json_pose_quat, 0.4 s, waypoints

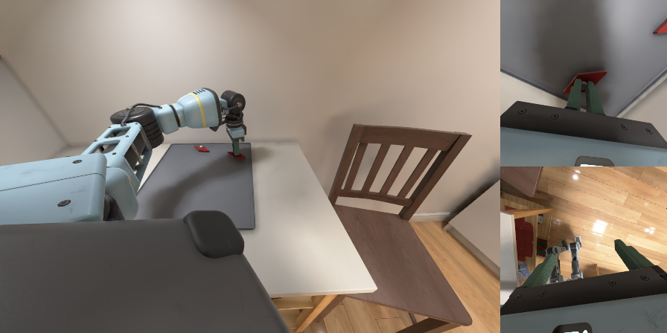R 386 -277 275, 0 0 -100, 0 -100 0, 110. L 477 624 41, 0 0 -100, 23 97 0, 11. Base. Head 57 37. Camera 196 73 426, 43 67 -60, 84 -54 0
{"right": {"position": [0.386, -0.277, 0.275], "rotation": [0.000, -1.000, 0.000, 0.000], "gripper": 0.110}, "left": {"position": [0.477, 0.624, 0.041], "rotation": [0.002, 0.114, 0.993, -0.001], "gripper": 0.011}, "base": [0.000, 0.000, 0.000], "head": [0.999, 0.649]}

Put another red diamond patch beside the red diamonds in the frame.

{"left": {"position": [0.411, 0.649, 0.086], "rotation": [0.003, 0.101, 0.995, 0.000], "gripper": 0.000}}
